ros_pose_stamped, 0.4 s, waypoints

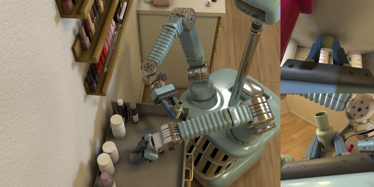R 435 38 151, 13 96 -25, 97 -7 24, 35. L 646 31 25, 51 -39 -77, 61 79 0, 32. Camera 891 519 1101, -33 -54 -78, -80 59 -7
right_pose: {position: {x: 0.4353, y: 0.0378, z: 0.1505}, orientation: {x: -0.526, y: -0.589, z: -0.509, w: 0.343}}
right_gripper: {position: 0.0349}
left_pose: {position: {x: 0.6462, y: 0.0314, z: 0.0250}, orientation: {x: 0.304, y: 0.889, z: -0.109, w: 0.323}}
left_gripper: {position: 0.0324}

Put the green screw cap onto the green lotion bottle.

right_pose: {position: {x: 0.4352, y: 0.0378, z: 0.1507}, orientation: {x: -0.526, y: -0.589, z: -0.509, w: 0.343}}
right_gripper: {position: 0.0289}
left_pose: {position: {x: 0.6269, y: 0.0351, z: 0.0812}, orientation: {x: 0.295, y: 0.890, z: -0.108, w: 0.330}}
left_gripper: {position: 0.0229}
